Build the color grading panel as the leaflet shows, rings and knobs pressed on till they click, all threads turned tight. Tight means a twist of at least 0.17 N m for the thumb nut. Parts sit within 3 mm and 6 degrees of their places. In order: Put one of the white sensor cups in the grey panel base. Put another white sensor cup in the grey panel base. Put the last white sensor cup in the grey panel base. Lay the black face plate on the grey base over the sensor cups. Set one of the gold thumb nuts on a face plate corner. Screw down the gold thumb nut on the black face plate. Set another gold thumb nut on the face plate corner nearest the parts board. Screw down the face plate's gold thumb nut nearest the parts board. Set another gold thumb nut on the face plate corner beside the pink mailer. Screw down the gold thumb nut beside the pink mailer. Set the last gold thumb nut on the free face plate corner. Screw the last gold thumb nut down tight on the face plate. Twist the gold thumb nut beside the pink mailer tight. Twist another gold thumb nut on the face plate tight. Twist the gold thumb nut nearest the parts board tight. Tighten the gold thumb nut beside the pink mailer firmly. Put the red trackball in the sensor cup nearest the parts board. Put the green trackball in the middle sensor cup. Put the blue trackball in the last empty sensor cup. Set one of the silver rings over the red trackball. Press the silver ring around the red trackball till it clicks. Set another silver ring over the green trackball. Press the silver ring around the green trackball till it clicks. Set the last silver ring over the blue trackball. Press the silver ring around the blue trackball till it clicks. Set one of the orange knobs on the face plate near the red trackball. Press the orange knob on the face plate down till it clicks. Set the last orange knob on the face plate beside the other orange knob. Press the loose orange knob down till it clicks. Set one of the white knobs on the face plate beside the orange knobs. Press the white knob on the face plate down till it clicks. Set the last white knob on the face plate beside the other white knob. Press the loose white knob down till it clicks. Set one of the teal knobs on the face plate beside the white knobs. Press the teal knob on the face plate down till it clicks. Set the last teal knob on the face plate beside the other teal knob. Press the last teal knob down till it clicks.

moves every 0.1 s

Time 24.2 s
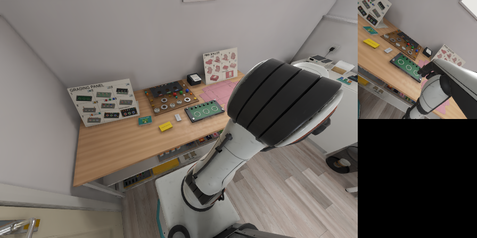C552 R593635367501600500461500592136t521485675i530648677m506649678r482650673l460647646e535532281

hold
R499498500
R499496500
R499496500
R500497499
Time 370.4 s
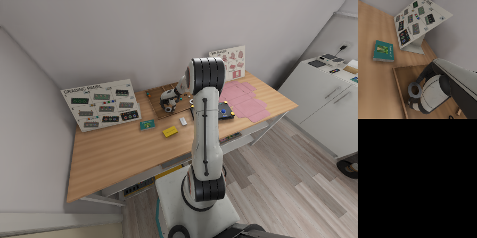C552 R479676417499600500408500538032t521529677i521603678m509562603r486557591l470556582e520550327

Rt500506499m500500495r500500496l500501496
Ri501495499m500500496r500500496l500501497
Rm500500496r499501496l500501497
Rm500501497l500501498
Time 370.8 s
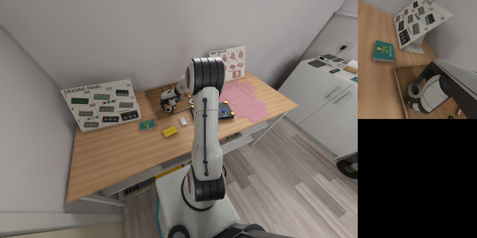C552 R479676417499600500408500538032t521529677i522603678m509562597r486557586l470557577e520550327

hold
R500499499r500502498
hold
hold
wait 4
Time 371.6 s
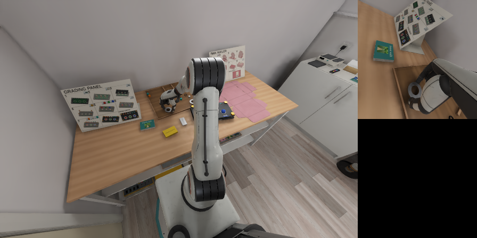C552 R479676417499600500408499538032t521529677i522603678m509563595r486559584l469558576e520550327

R501493499
R503486499
R508475499
R513467498500501500500
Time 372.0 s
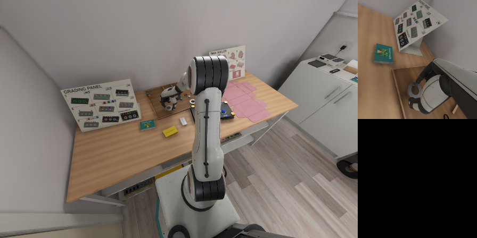C552 R482669417499600500408499538032t521529677i522603678m509563595r486559584l469558576e521548324

R525465496t502506499i500495500m500500499
R536470493499501500500
R545479492499502500500
R548487493
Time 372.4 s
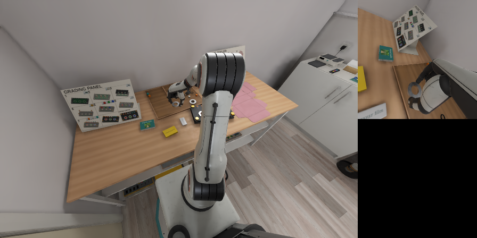C552 R498658414499600501409499541032t522530677i521603678m509563594r486559584l469558576e526543316

R550494492499501500500
R551498491499501499500
R552500491499501499500
R551500492499501500500t499505499
